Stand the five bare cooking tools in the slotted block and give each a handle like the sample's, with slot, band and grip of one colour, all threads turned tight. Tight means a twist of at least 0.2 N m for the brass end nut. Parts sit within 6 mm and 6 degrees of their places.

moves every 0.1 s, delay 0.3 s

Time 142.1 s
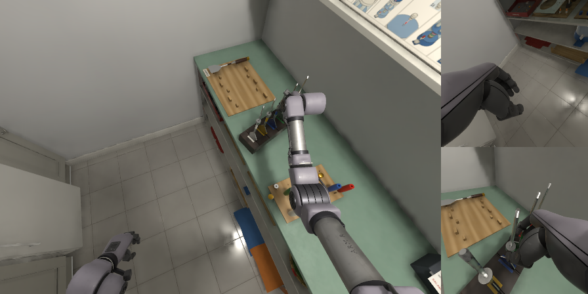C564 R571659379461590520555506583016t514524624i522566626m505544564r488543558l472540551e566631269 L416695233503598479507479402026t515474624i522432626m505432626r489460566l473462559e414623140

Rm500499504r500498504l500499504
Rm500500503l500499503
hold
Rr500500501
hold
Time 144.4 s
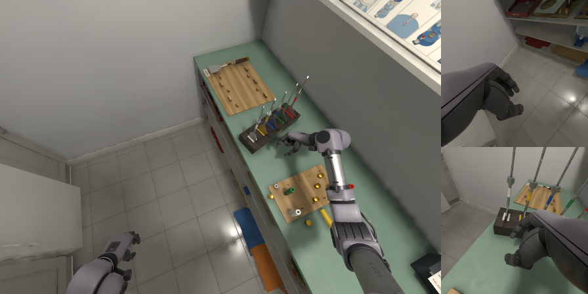C564 R574682331465590475451506587021t514521624i523571626m505544574r489540566l473538559e595639243 L416695233503598479507479402026t515474624i522432626m505432626r489460566l473462559e414623140

R493521462499470501500
R495516471499477501500
R496511481499485500500
R498505491500492500500
R499502497500497500500
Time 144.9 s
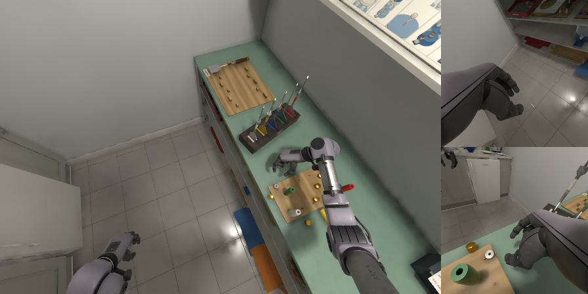C564 R571694309485590459411506546021t514521624i523571626m505544574r489540566l473538559e592642241 L416695233503598479507479402026t515474624i522432626m505432626r489460566l473462559e414623140

hold
hold
hold
hold
hold
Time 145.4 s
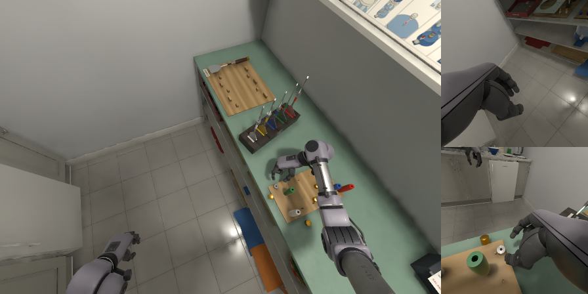C564 R570697304490590457406506533021t514521624i523571626m505544574r489540566l473538559e589643240 L416695233503598479507479402026t515474624i522432626m505432626r489460566l473462559e414623140

R499503498500497500500
R497508496500493500500
R495514493500489500500
R494517491500487500500t501501500i500498500
R496517491500491500500t501505500i500495500
R498515492500496499500
R500512494i500495500
